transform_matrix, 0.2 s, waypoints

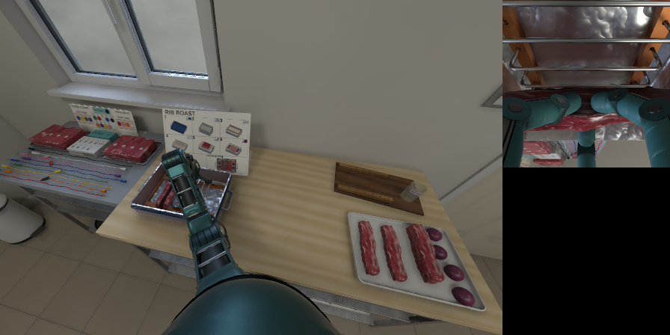R 575 300 90, 9 49 -87, -76 60 25, 19, tips 0 -15 150, 13 7 149, -21 12 153. Base. Head 0 47. Camera 110 0 699, 68 0 -73, 0 -100 0
matrix: -0.641 -0.762 0.094 0.575 -0.638 0.596 0.488 0.300 -0.428 0.253 -0.868 0.090; gripper: 0.019; thumb: 0.000 -0.015 0.150; index: 0.013 0.007 0.149; middle: -0.021 0.012 0.153
base: 0.000 0.000 0.000
head: -0.001 0.821

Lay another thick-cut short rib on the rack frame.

matrix: -0.650 -0.757 0.073 0.576 -0.681 0.622 0.387 0.304 -0.338 0.201 -0.919 0.085; gripper: 0.005; thumb: 0.000 -0.006 0.146; index: 0.001 0.000 0.142; middle: 0.000 0.000 0.142
